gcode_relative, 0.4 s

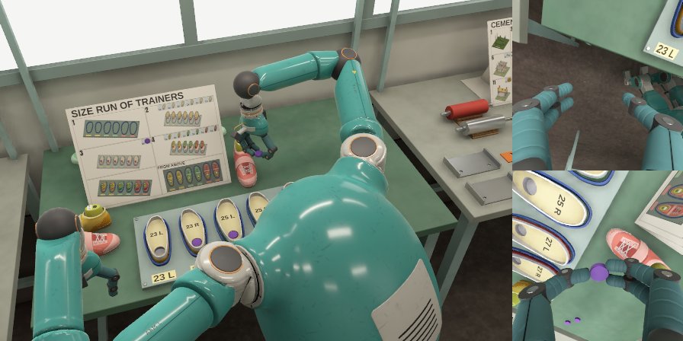R 397 -181 118, -12 -5 -99, 99 6 -12, 19, tips 0 -18 129, 12 18 130, -12 18 131. L 303 418 147, 1 0 -100, -24 -97 0, 72, tips 0 45 146, 12 -44 147, -12 -44 146. Base. Camera -346 556 1015, 53 -51 -67, -71 -70 -2

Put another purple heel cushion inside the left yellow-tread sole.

T1 G91 G1 X-33.8 Y73.6 Z0.1 A0.2 B2.3 C-8.1 S16.4
T2 G91 G1 X0.0 Y0.0 Z0.0 A0.0 B0.0 C0.0 S72.6
